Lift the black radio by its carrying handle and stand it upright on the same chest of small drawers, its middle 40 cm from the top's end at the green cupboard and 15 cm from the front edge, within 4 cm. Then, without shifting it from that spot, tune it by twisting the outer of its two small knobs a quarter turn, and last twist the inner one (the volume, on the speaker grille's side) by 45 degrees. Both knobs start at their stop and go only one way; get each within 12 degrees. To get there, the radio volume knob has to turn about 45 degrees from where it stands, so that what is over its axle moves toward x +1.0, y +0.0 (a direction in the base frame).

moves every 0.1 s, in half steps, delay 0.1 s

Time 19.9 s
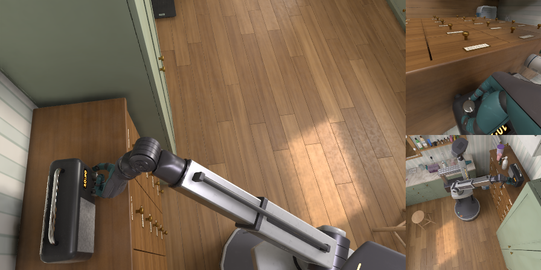C565 R424697313412536532500567426014t515525622i516571623m506536587r492531578l482532571e487672308

Rt500499500i500495500
Rt501506497i501494499m500500499r500500499l501500499
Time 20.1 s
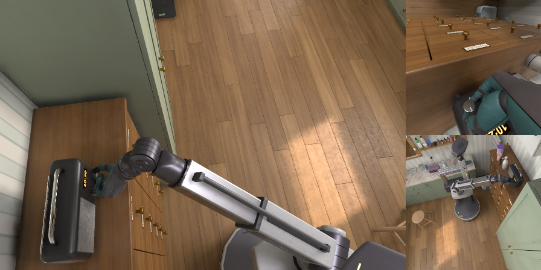C565 R424697313412536532500567426008t515529623i515567623m506536587r492531578l482532571e487672308

Rt501514495i501487497m500498496r500499496l501500497
Rt502521492i503481495l502499496
Rt502519493m500498496r500499496l502499496
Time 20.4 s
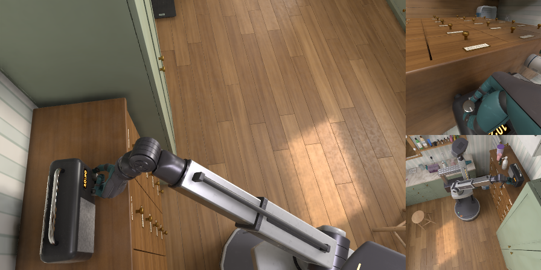C565 R424697313412536532500567426005t515530621i515566623m506535584r492531576l482531568e486672308

Rm500498496r500499496l502500496
Rm500498496r500499496l502500496
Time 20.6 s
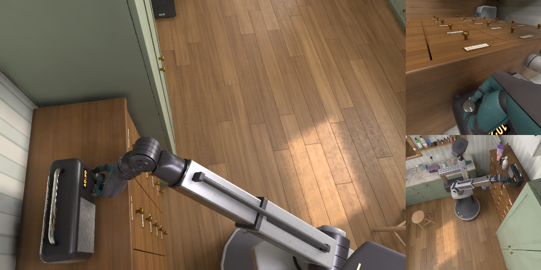C565 R424697313412536532500567426004t515530621i516566623m506534582r492530574l483531565e486672308

Rm500499496r500499496l501499496
Rm500499496r500499496l501499496
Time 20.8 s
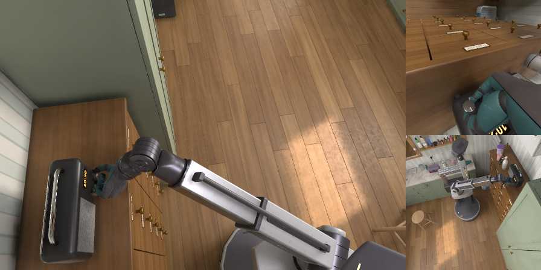C565 R424697313412536532500567426004t515530621i516566623m506533580r492530573l484531563e486672308

Rm500499496r500499496l500499496
Rm500499496r500499496
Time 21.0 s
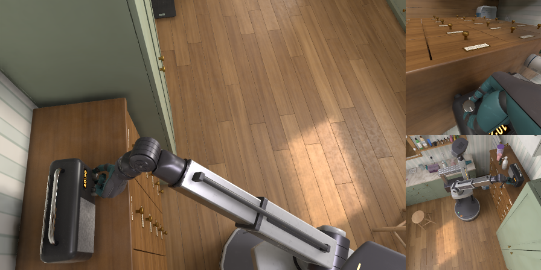C565 R424697313412536532500567426004t515530621i516566623m507533578r492529570l484530561e486672308

R504500505m500499496r500499496l500500498
Rm500499496r500500496l500501499
hold
Rm500500497r500500497l500501499
